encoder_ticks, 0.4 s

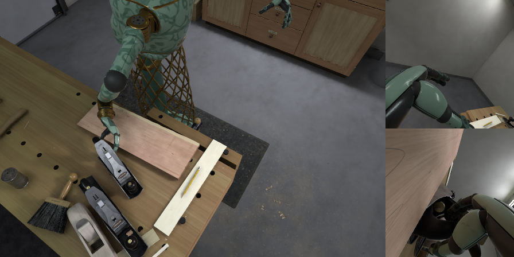R joints 83 68 -26 108 -27 106 -42, 136 -542 934, 9 -87 -48, 98 1 18, 60, tips 13 3 104, 17 76 105, 4 76 105. L joints 133 59 45 95 3 -32 6, 456 118 1228, -12 -96 -27, -99 9 9, 81, tips 13 10 103, 18 -89 104, 3 -89 105. Torso joints 777. Camera 674 -752 1807, -30 45 -84, 84 54 0
2988,2822,1754,3279,1744,3258,1567,60,13,3,104,17,76,105,4,76,105,3559,2719,2564,3128,2077,1680,2112,81,13,10,103,18,-89,104,3,-89,105,777

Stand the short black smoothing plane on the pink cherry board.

3112,2804,1753,3369,1894,3206,1583,60,13,3,104,17,76,105,4,76,106,3560,2719,2563,3129,2076,1680,2112,81,13,10,103,18,-89,104,3,-89,105,777
